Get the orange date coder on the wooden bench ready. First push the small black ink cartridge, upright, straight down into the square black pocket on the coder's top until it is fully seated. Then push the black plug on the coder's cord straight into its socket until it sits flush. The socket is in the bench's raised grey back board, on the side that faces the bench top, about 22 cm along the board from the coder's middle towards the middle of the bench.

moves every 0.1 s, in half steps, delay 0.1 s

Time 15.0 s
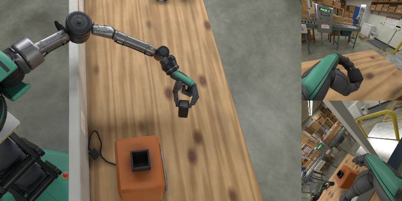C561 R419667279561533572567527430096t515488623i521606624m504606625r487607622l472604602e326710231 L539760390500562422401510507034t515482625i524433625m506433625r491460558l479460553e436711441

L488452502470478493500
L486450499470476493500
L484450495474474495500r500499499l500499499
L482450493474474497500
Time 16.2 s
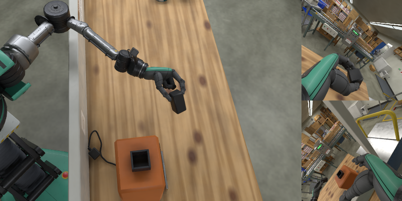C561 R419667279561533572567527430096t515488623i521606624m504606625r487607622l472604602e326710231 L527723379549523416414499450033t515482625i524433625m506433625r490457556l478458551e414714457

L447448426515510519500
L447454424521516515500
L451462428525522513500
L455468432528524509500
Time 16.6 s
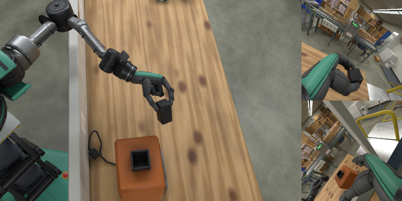C561 R419667279561533572567527430096t515488623i521606624m504606625r487607622l472604602e325710231 L514711361539540417411493455033t515482625i524433625m506433625r490457556l478458551e419710455

L459472436528524507500
L460476438528522505500
L464480442530522503500
L466484447530522501500
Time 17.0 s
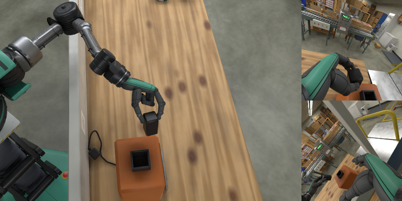C561 R419667279561533571566527430096t515488623i521606624m504606625r487607622l472604602e326710231 L504706347522559422405496469033t515482625i524433625m506433625r490457556l478458551e428707449

L470486451526520501500
L474486457524516501500
L481490469518512501500
L487492479512510500500
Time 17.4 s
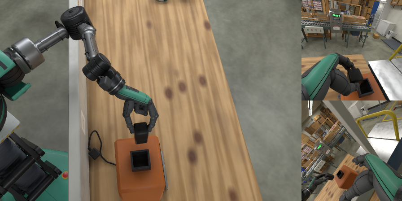C561 R419667279561533571566527430096t515488623i521606624m504606625r487607622l472604602e326710231 L497704338512573433402499482033t515482625i524433625m506433625r490457556l478458551e437703440

L492496490
hold
hold
hold
L503504480498500498500
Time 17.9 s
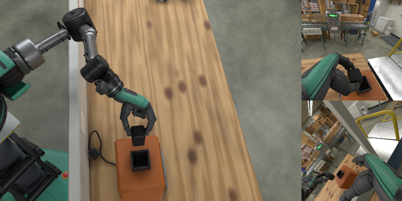C561 R419667279561533572567527430096t515488623i521606624m504606625r487607622l472604602e325710231 L496704336509575435401500485033t515482625i524433625m506433625r490457556l478458551e439702437

L508512460496498494500e513492479
L510518448494498494500e517490475
L508518448494500494500
L503524466496500496500
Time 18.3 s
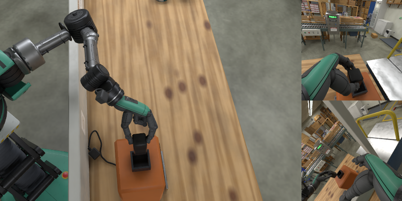C561 R419667279561533571566527430096t515488623i521606624m504606625r487607622l472604602e325710231 L498706329512574433401503485033t515482625i524433625m506433625r490457556l478458551e442701434

L501530486
L500526498
L500520502
L500518502
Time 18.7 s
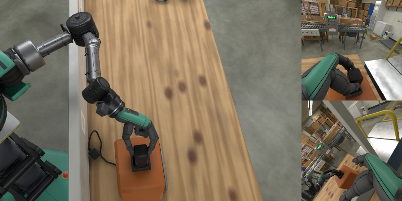C561 R419667279561533572567527430096t515488623i521606624m504606625r487607622l472604602e325710231 L498712324514572432401504485033t515482625i524433625m506433625r490457556l478458551e443702432

L500522500
L502526498
L504530498
L504534498
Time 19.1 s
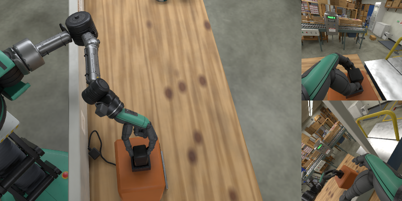C561 R418667279561533572567527430096t515488623i521606624m504606625r487607622l472604602e325710231 L498714324514571431401505485033t517482625i524433625m506433625r490457556l478458551e443703433

L504532498
L502526498t499460485i497522492
hold
hold
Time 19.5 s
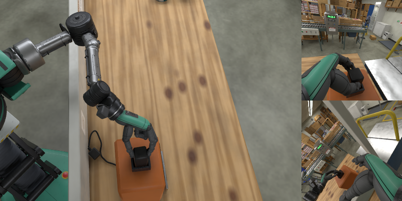C561 R418667279561533571567527430096t515488623i521606624m504606625r487607622l472604602e325710231 L498716324514571431401505485033t518482625i524433625m506434625r490457556l478458551e442704433

hold
L502518498t500454481i497525490m499522490
L502522498t500452480i497526490m499522489
L502524498m500523489
L502524498
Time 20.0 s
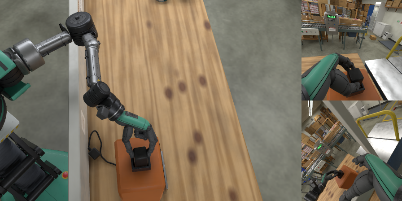C561 R418667279561533572567527430096t515488623i521606624m504606625r487607622l472604602e325710231 L498717324514571431401505485033t517482624i524433625m504434625r490457556l478458551e442704434

L502524498
L504524498t500451479m498522490
L504524498
L504526500
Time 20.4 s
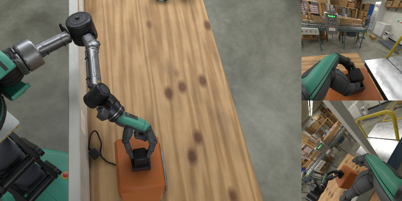C561 R418667279561533572567527430096t515488623i521606624m504606625r487607622l472604602e325710231 L498719324514571431401505485033t517482624i525434625m508434625r490457556l478458551e442704434

L504530500
L504532500t503451479i495524490
L504536500
L504500500502500502500
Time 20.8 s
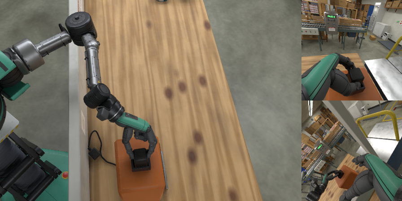C561 R418667279561533572567527430096t515488623i521606624m504606625r487607622l472604602e325710231 L498720324514571431401505485033t519481624i525433625m508434625r490457556l478458551e442705434

L504500500
hold
hold
hold
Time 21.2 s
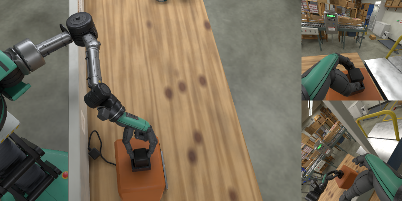C561 R418667279561533572567527430096t515488623i521606624m504606625r487607622l472604602e326710231 L498719324514571431401504485033t518481624i524433625m507434625r490457556l478458551e442704434

hold
L502504502502498500500t501471492i498514496m498513495
L502502502t500497500i500501500m500501500
Lt500501500i500499500m500499500
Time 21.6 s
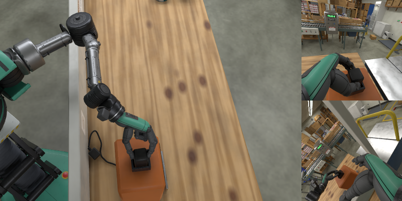C561 R418667279561533572567527430096t515488623i521606624m504606625r487607622l472604602e325710231 L498719324514572432401505485033t518482624i524433625m507433625r490457556l478458551e442704434

L502502504t500501500i500499500m501499500
L500500504t500501500i500498500m500498500
L500494506t499501500i500497500m500498500
L500476510t498504499i500493500m500492500r500501502l500501501
